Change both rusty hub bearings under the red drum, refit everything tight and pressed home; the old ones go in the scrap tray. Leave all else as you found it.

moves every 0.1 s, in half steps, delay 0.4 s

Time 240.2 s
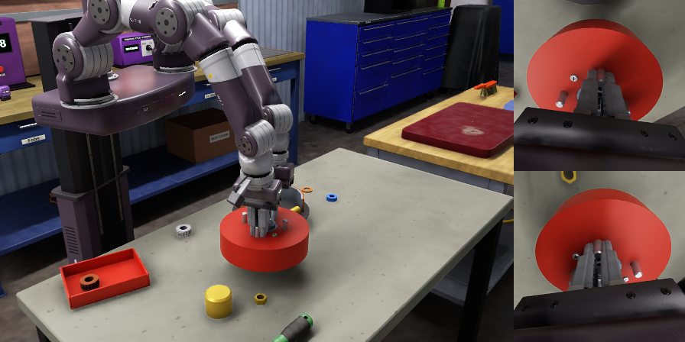C523 R503639481502599513404498527011e462527495 L509639500495599490596502473011e480538552

R503512514 L498508484492500500500
R504502516 L499498486
R506498515 L499494486
R503498514 L498496484
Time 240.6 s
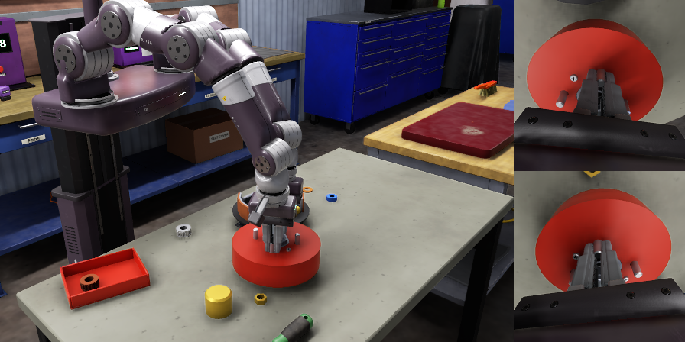C523 R507650480502599513403499523011e465538494 L512649499496599489597501477011e481549551

R500498508 L497496486
R501498504 L498496492
R500498500 L499498496
hold
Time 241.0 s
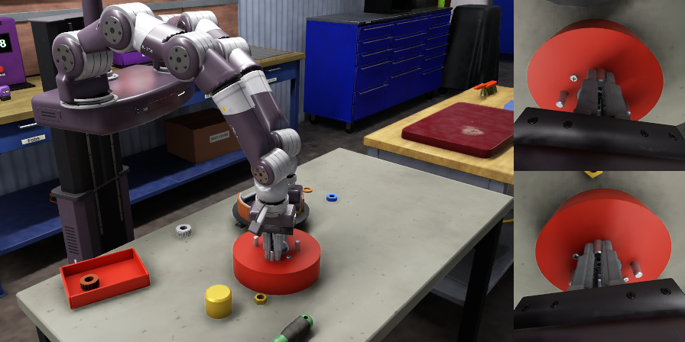C523 R508653480503599513403500522011e465542494 L512652499497599490597500478011e481553551

hold
R501500506 L498498490
R503498512 L497496486
R505490511 L500488484
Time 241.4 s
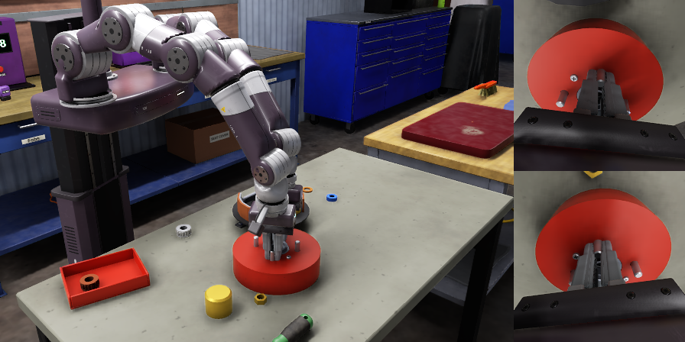C523 R508653480503599513403500522011e465543493 L512652499497599488597500477011e481553552

R507482511 L502480481
R507472511 L502472481
R504466516 L499464486
R502466518 L495464489
R500472518503500497500
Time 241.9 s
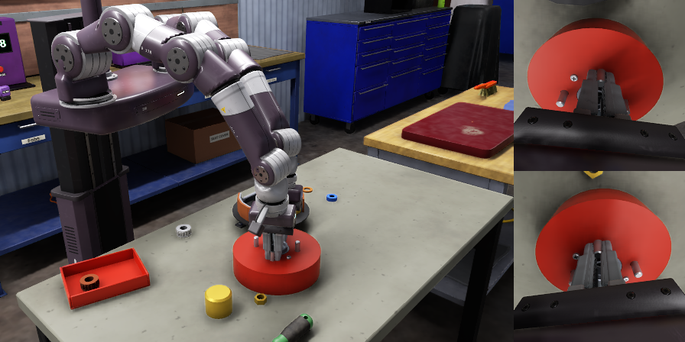C523 R508653480503599513403500522011e465542494 L513652499497599488597501477011e481553552

L497474486
hold
L500478484
R505480513
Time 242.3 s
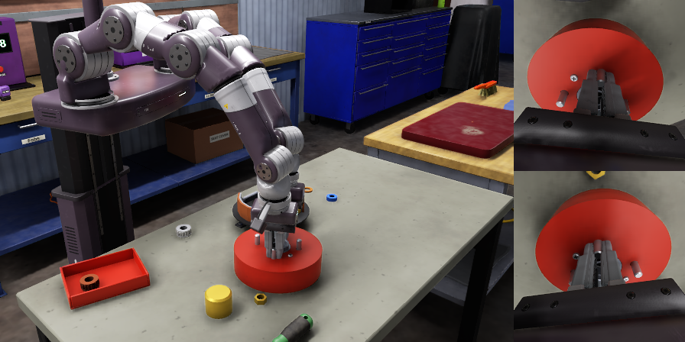C523 R508651480502599513403500522011e465540494 L513650499496599488597501477011e482551552

hold
hold
hold
hold
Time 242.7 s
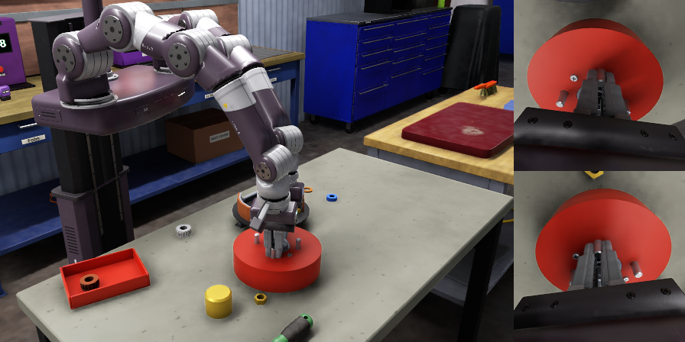C523 R508651480502599513403499523011e465540494 L513650499496599489597502477011e482551552

hold
R505458513 L499454486
R503432514 L499428486
R503410514 L498408484
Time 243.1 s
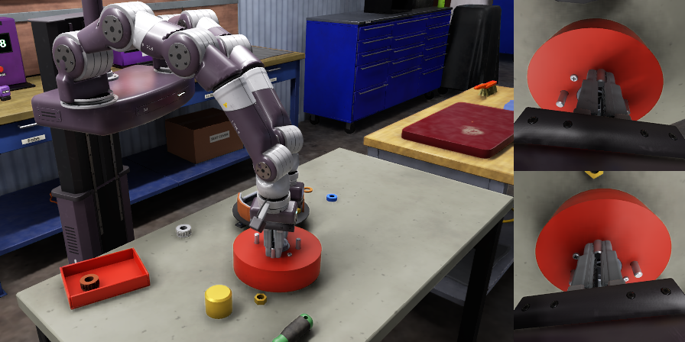C523 R508650480502599513403499522011e465540494 L513650499496599488597501477011e482551552

R502404516 L497402488
R503402520503502497500 L500398490493502497500
R502406526503506497500e492428510 L500402498493506497500e499466504
R500416545504510499500 L502412516494510499500
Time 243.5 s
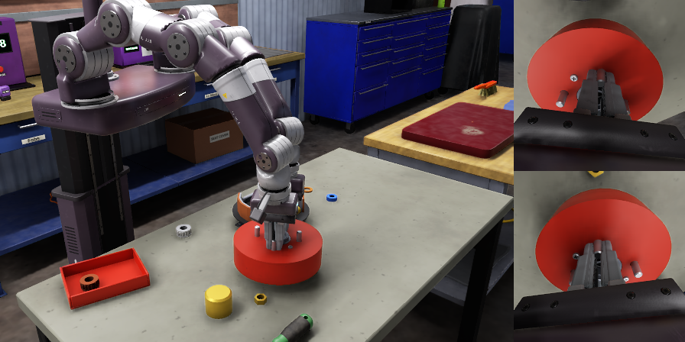C523 R508642480502599513403499523011e464532495 L513641499496599489597502477011e481542552

R499426566503514497500 L500422537494514499500
R496434581503516497500 L499430549494516499500
R495436585503518497500 L498432554494518499500
R496440587503520497500 L498436554494520499500
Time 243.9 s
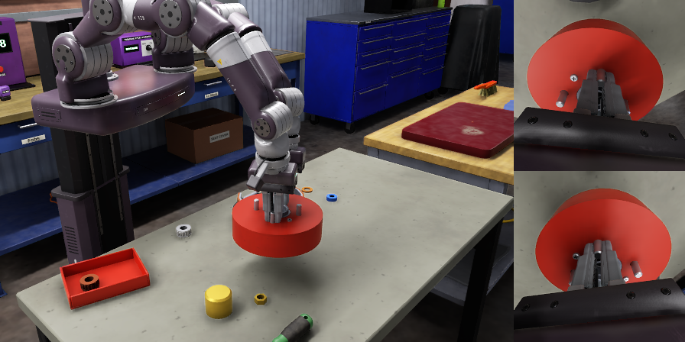C523 R508625483503599512404500527011e462517498 L513625502496599489596501473011e480530556

R498446587503520497500 L500442553496520499500
R498458591505520497500 L499454558496520501500
R499470593503520497500 L498466562496520501500
R498478597503520497500 L496474564494520501500
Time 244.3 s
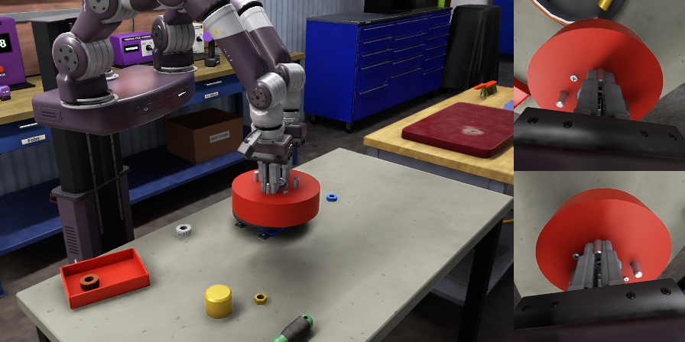C523 R506615498505599511409500541011e458505507 L514615516494599489591501459011e480516565

R500480597503520497500 L496476564494520501500
R500482597503518497500 L495478565496518501500
R501484594503518497500 L494480563496518501500
R501490586503516495500 L495486557494516501500
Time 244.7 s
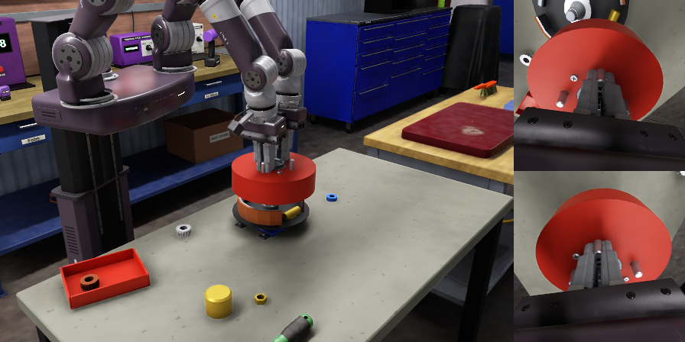C523 R504612515507599511417500555011e456500518 L514612532492599490583501445011e480508574

R505498573501512496500 L494494546494512501500
R507512550503506497500 L493508524496506501500
R509522529503504495500 L493518506496502501500
R509518514 L492514492
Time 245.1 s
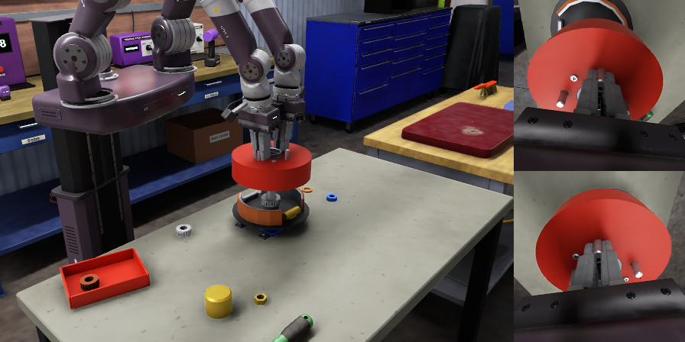C523 R502612533508599510425500567011e456498528 L515612548491599491575501433011e481504582

R511506510 L491504488
R511500510 L491496488
R511498510 L491496490
hold
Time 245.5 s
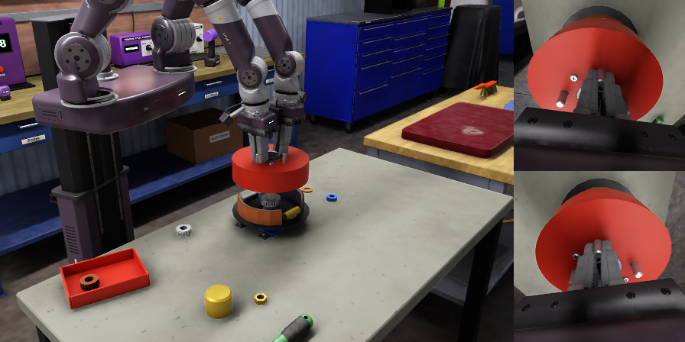C523 R501620539509599510428500570011e459503532 L515619553491599492572501430011e483508583

hold
R512482509
hold
hold
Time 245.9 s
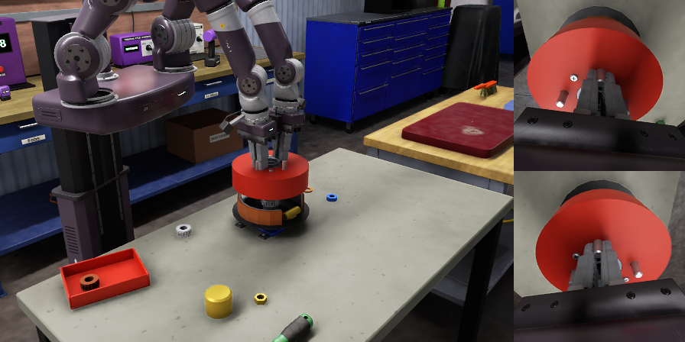C523 R501623539509599509428500570011e460505532 L515622553491599492572501431011e484510582

R515484513 L496482491
R518486516 L499486494
R521486518 L501484496
R521484518 L501482496
R518480516 L499480494
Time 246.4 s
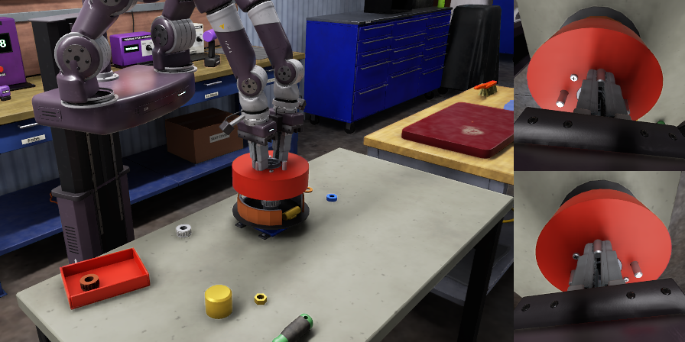C523 R502623539509599509428500570011e460505532 L515622553491599492572501430011e484510582

R516480515 L497478495
R516478515 L496476493
R515478513 L494476491
R513478511 L494476491
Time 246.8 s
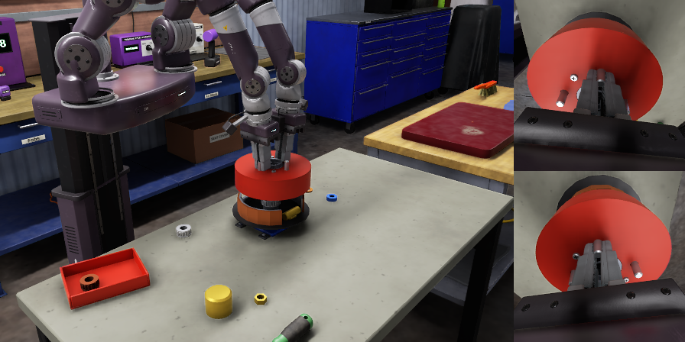C523 R503624541508599509428500570011e461506533 L516623555490599492572501430011e485511583

hold
hold
hold
R513458511 L493456489
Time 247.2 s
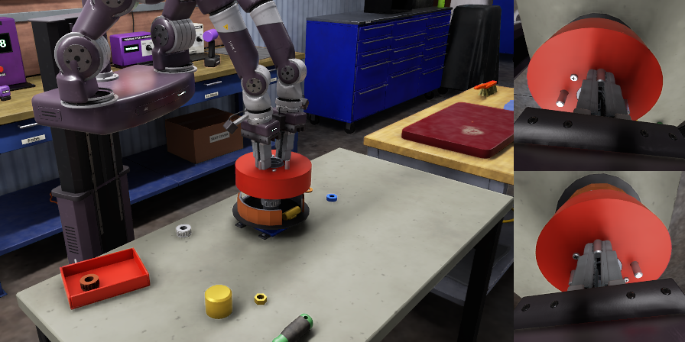C523 R503623541508599509428500570011e461506533 L517622555491599492572501431011e485510583

R511434510 L493434487
R504428499 L487428478494500501500
R492440485 L473440465
R482458465 L462458443
R474474449 L454472426
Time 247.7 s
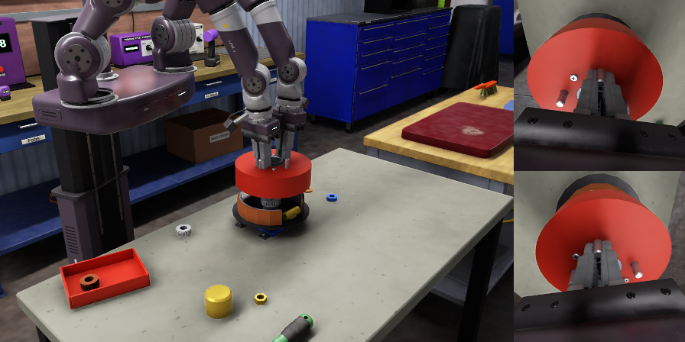C523 R504619541508599509428500570011e459502533 L517619555491599492572501431011e483506584

R468480440 L448480418
R465482438 L446480416
R466482442 L444482419
R466482444 L445482422
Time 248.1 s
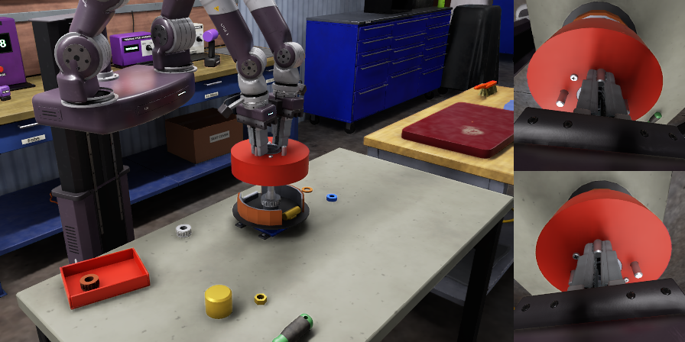C523 R499612535509599509428500570011e453496528 L512611549491599492572501430011e479503581

R468488444 L447486422
R468496444503500495500 L447496422
R471508447 L449508423
R474518449503500495500 L452516425
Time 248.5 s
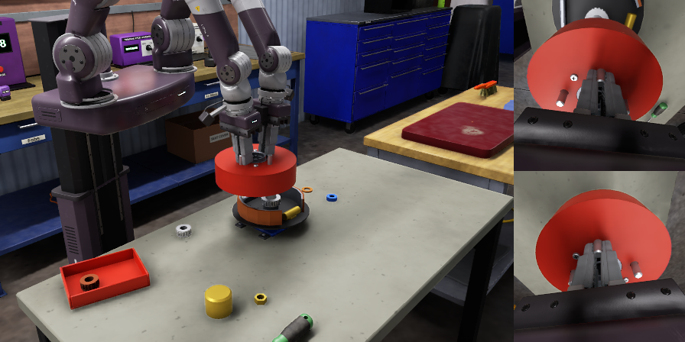C523 R489612519509599509428500570011e448494519 L502611533490599493572502430011e474504573

R474522451 L452522427
R475522453 L451522429
R476528458 L454528435
R482536465 L458534442
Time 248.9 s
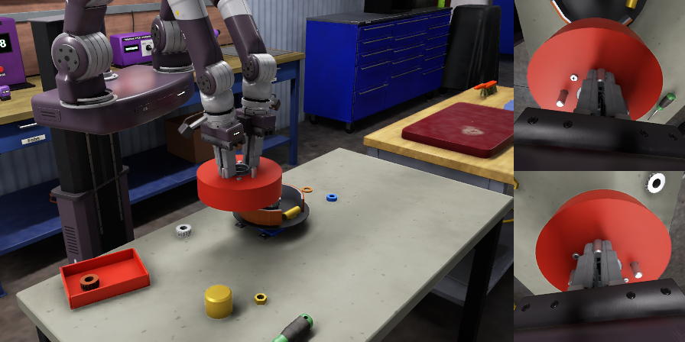C523 R480616505508599509428499569011e445497510 L493616519491599493572502431011e470511564

R491546479 L467546456
R502556491 L478554468
R506560501 L482558477
R509554502 L485554479
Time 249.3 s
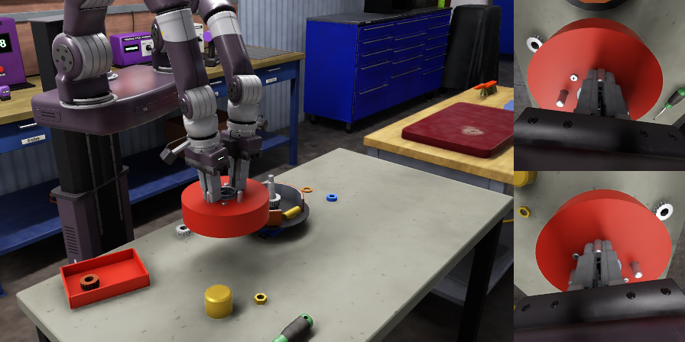C523 R472626493508599509428499569011e444505500 L485626507491599493572502431011e467521555

R507540504 L485538479
R510522506 L485522481
R510508506 L486508483
R512502509 L488500484
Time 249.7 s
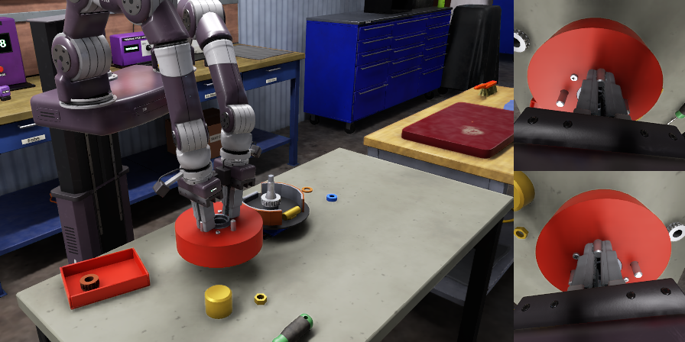C523 R469643489508599509428499569011e447521496 L483642503491599492572501431011e467535550

R514498509 L491498486
R514498509 L491498486
R509498504 L494496491
R506498501507500494500 L499496494
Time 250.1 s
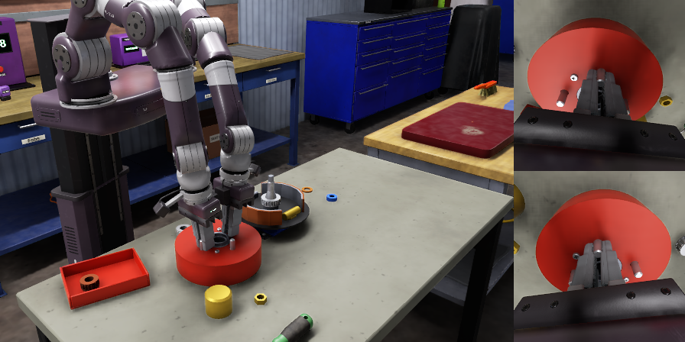C523 R468652488508599509428500569011e447527495 L482651502491599492572501431011e467542549

R504498499
hold
hold
R504498501
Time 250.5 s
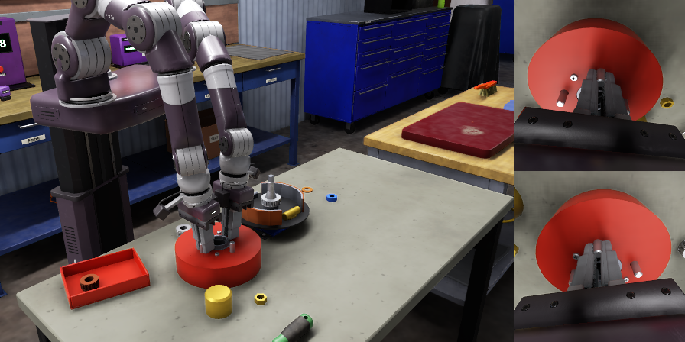C523 R468652488508599508428500569011e447528494 L482652503491599491572500431011e467543549

hold
R510498506 L494496491
R512496509 L491494488
R514488509 L491486486
R516480509 L492478485
R516472509 L492470485
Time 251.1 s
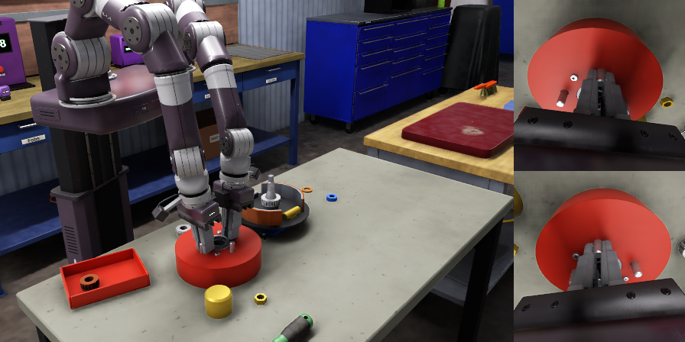C523 R468652488510599510428500569011e446529494 L482652502491599491572500431011e468543549

R513464511 L489462488
R511468512 L487466489
hold
hold
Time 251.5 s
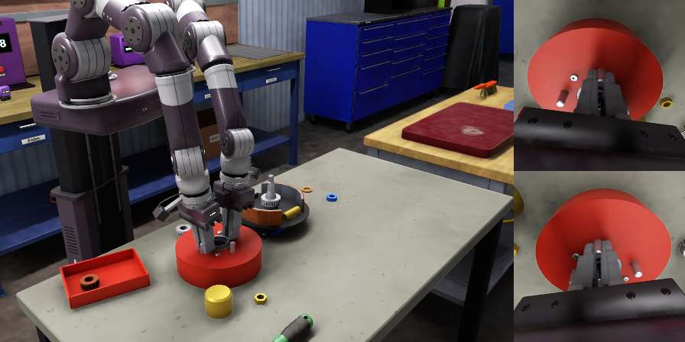C523 R469652488509599510428499569011e447527494 L483652502491599492572501431011e468542549

hold
R514460509 L494456485
R515434511 L493430489
R514414515 L494412493
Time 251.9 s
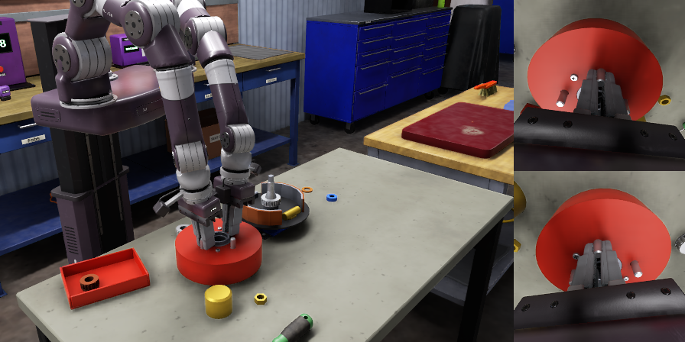C523 R469650488509599510428499569011e447526495 L483649503491599492572501431011e467540550

R513408520 L493406497
R519406520503500495500 L500402500
R524410525 L505406505
R534422539 L515418519
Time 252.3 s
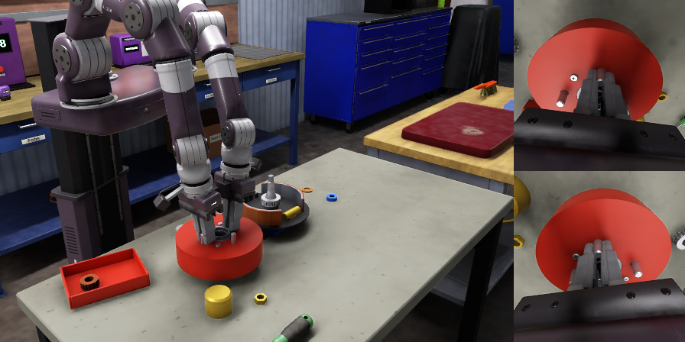C523 R469642488508599510428499569011e445516496 L483642502491599492572501431011e467532551

R542434556 L522430534
R546440567 L527436545
R549440569 L530438549
R549442569 L530440549
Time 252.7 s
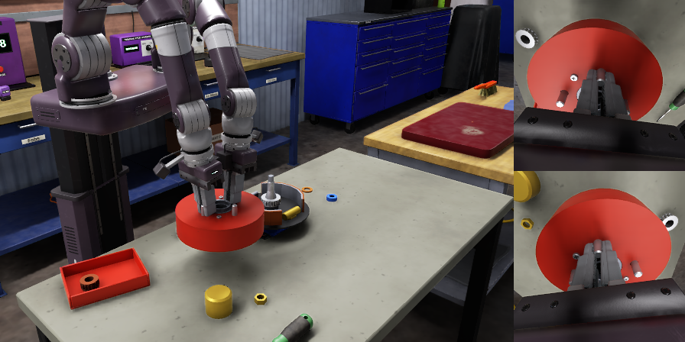C523 R471626492508599510428499570011e443503502 L485625506491599492572501431011e467518557

R549448571503500495500 L530444549
R552460572 L532456550
R555470576 L535468553
R555478578 L536476557
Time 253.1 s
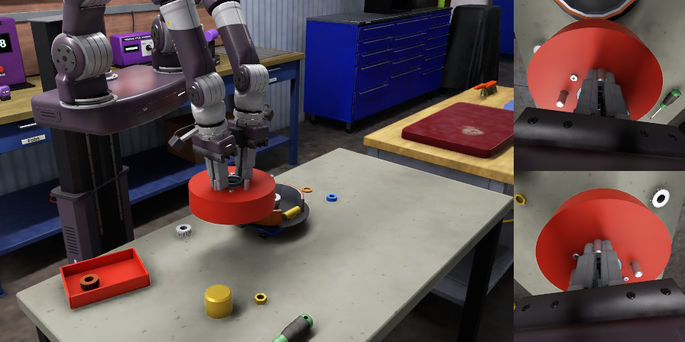C523 R480616504508599510428499570011e444496512 L493616518491599492572501431011e470508566

R557482579 L538478559
R557482579 L536480559
R553484578 L534482558
R549488571 L530486550
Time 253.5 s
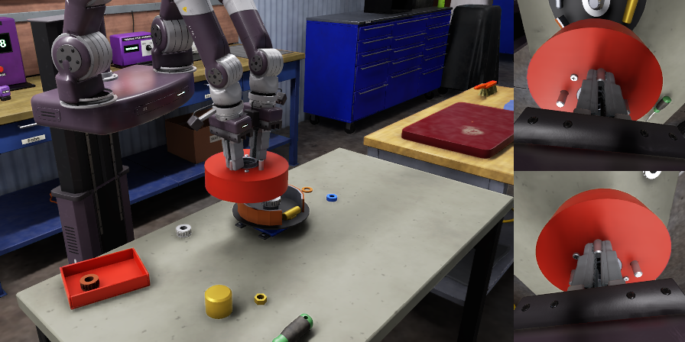C523 R488612518508599510429499570011e448495521 L502611532491599492572501430011e475504574

R545496561503500493500 L524494540
R532512542 L513510522
R522524524 L501522504
R513520513 L494518493
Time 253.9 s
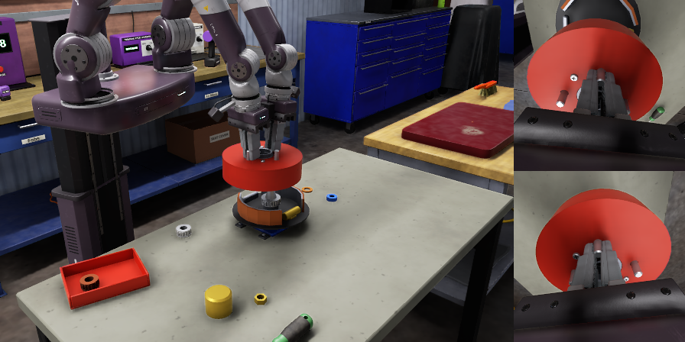C523 R498612533508599510428499570011e453498529 L511612547491599492572501430011e480503582

R512506509 L491504488
R512498509 L491496488
R511496510 L489496490
R511492510
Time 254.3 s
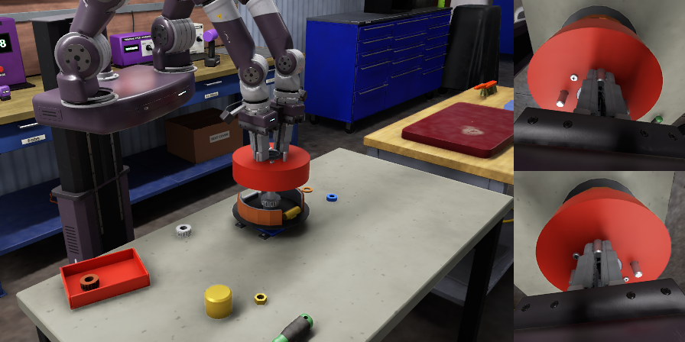C523 R502619539508599509428499570011e458504532 L515619553491599492572501430011e484508583

hold
R514482509 L493480489
hold
hold
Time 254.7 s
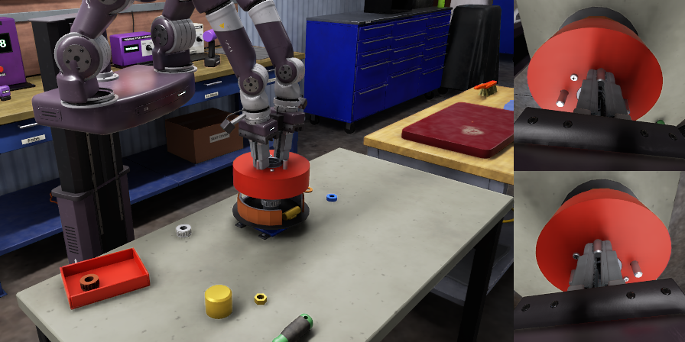C523 R502623539508599509428499570011e459506532 L515622553491599492572501430011e485510582

R516482515 L495482495
R519482520 L498482499
R521482522 L500480500
R521480518 L500480498
R518478514 L497478495
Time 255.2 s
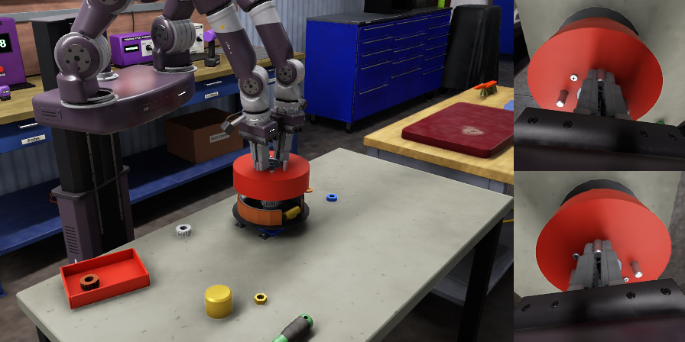C523 R502623539508599509428499570011e459506532 L515622553491599492572501430011e485510582

R518476514 L497476495
L496476493
hold
hold
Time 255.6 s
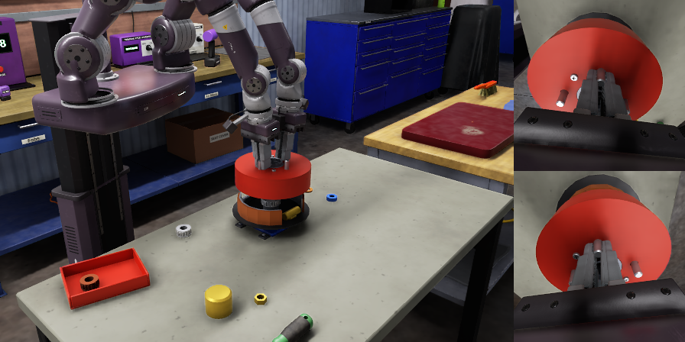C523 R503623541508599509428499570011e460507533 L517622555490599492572501430011e486510583

R510480508 L489478486
R504478501 L483478481
R501478498 L480476478494500501500
R501476498 L480476478
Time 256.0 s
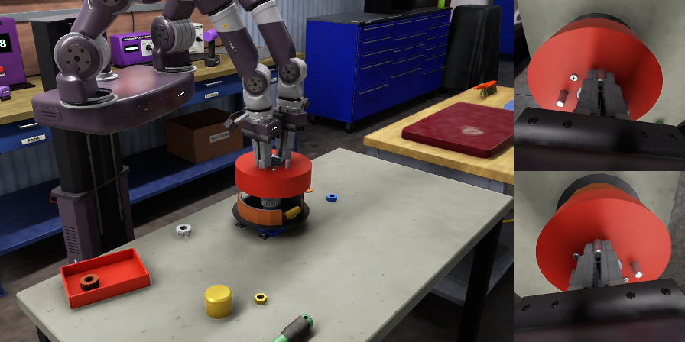C523 R503622541508599509428499570011e460506533 L517622555490599492572501430011e486510584

R504476499 L483476479
R505476503 L483476481
R507476504 L486476483
R507474503 L486476483
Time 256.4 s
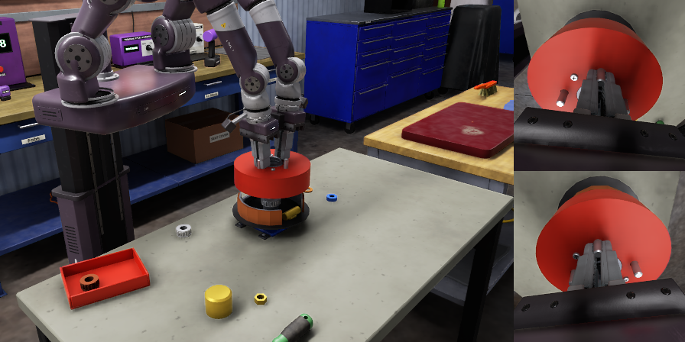C523 R502622540509599509429500570011e459505532 L515621554491599492572501430011e484509582

R507474503 L485476481
R507476504 L486476483
hold
hold
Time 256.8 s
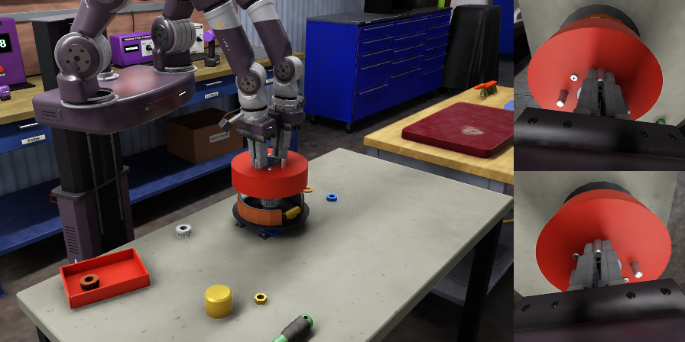C523 R501621538508599509429499570011e458504531 L514620552490599492571501430011e483508582

hold
R517484512 L496486493
R523490519 L501492498
R526492523 L505494503
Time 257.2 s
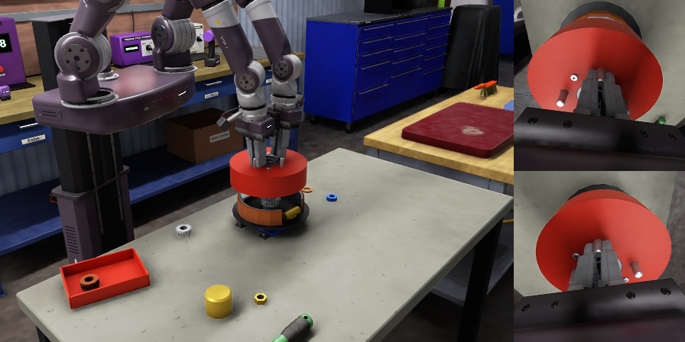C523 R500620538508599510429499570011e457503531 L513619552491599492571501430011e482507582

R528490524 L505492503
R526486523 L502488501
R521484520 L500484498
R518480516 L497482495
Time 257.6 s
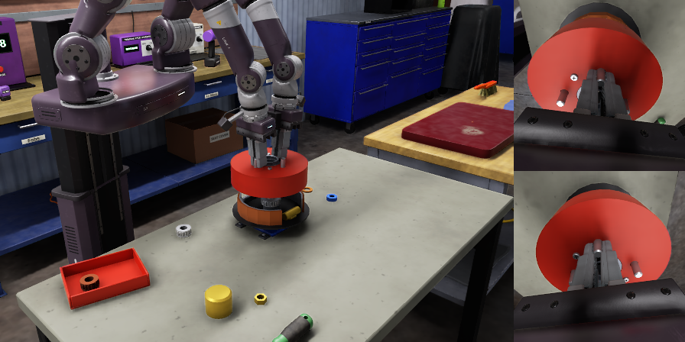C523 R501621539508599509429499570011e459505532 L514620553491599492571501430011e484509582

R517478512 L494480493
R515476511 L494478491
R515474511 L491476490
R512472509 L491474490
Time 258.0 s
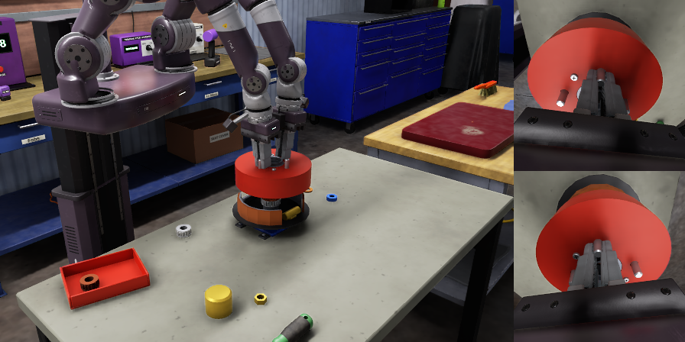C523 R503622541508599509429499570011e460506533 L517621555491599492571501430011e485509583

R512470509 L491472490
R512470509 L491472490
R512472509 L491474488
hold
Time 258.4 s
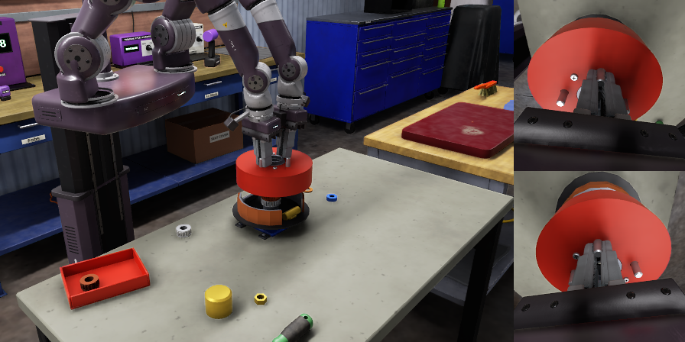C523 R504621542508599509429499570011e459505533 L517620556491599492571501430011e485508584

hold
L491482490
hold
R512476509 L489478490
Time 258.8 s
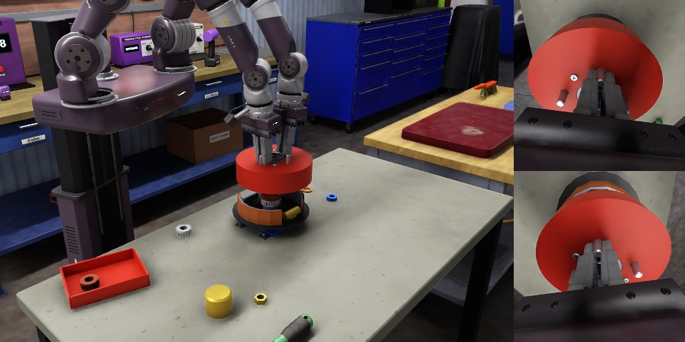C523 R504619542508599509429500570011e459504533 L517618556491599492571501430011e484507584

R510458508 L489460486
R506442501 L485444481
R496444484 L475446463
R482460467 L461462445
R474472451 L451474431
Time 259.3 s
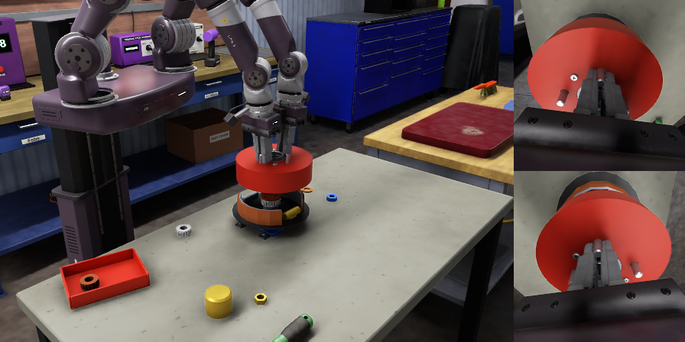C523 R504617541508599509428499570011e458503533 L517616555490599492571501430011e484506585

R470478443 L449480422
R468480440 L446484418
R468480442 L445484420
R468482444 L445484422
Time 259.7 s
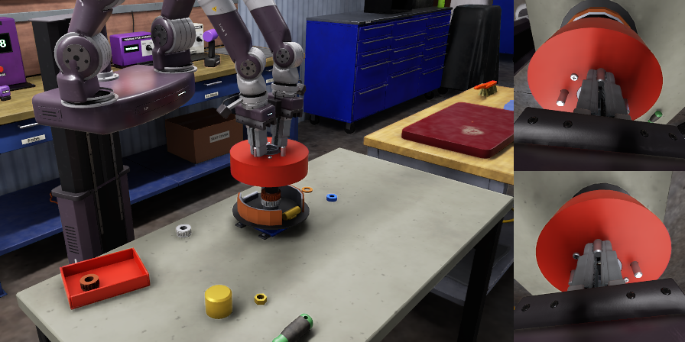C523 R498612533509599509428500570011e452497528 L511611547491599492572501430011e479502581

R468484444 L447486422
R471494445 L447496422
R471506447 L447508424
R474514449 L450518425
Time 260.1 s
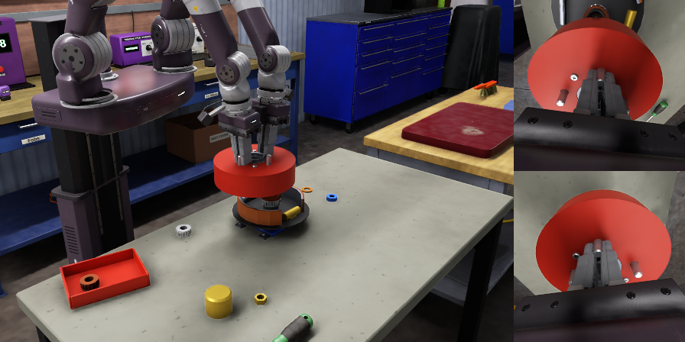C523 R488612518508599509428500570011e447495520 L502611532491599492572502430011e474504573

R476520450 L450522427
R477522452 L451524429
R477524454 L451526431
R482534465e504534456 L457536440
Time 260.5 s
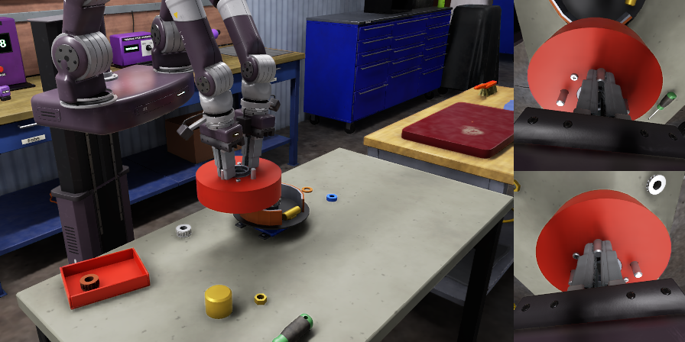C523 R479617504508599509428500570011e444497511 L493616518491599493572502430011e470510564

R490544476e511542460 L464546453e493530479
R499552488 L473554465
R505556497 L480556474
R509544502505502495500 L483546479
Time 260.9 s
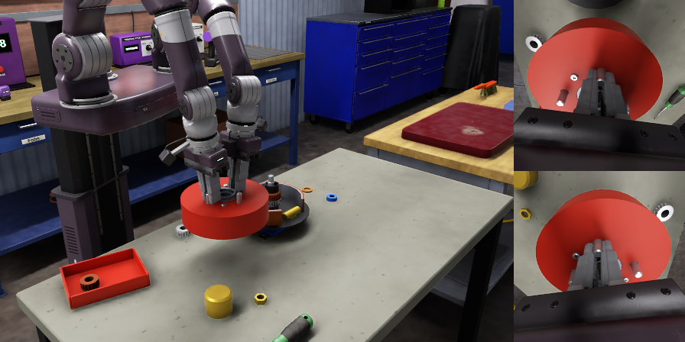C523 R471627492508599509428500570011e444505501 L485626506491599493572501430011e467520555

R509526504 L483528481
R510504506 L484504483
L486488485
hold
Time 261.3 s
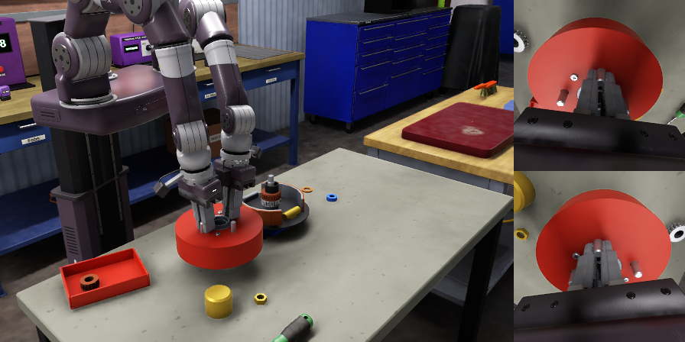C523 R469643489508599509428499569011e447518496 L483642503491599492572501430011e467532550

hold
hold
R514492509 L488492484
R514500509 L488502484
